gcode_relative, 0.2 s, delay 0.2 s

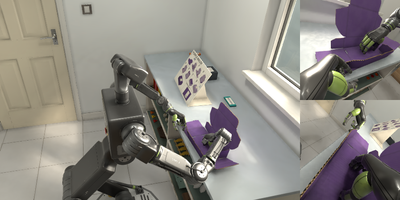R 517 -30 777, 6 1 -100, -5 100 0, 72, tips 15 4 124, 21 91 125, 4 91 125, -13 92 122, -27 92 108. L 406 164 793, -13 -74 -66, -98 18 0, 15, tips 15 -26 124, 16 -68 125, 6 -44 74, -10 -41 66, -22 -39 59. Base. Camera -123 -1035 1905, 22 80 -56, 97 -25 1

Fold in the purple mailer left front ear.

T1 G91 G1 X0.0 Y0.0 Z0.0 A0.0 B0.0 C0.0 S72.2
T2 G91 G1 X12.4 Y-17.4 Z2.9 A-4.2 B-1.5 C3.8 S23.9
T2 M100 (index) -0.4 -1.1 0.1
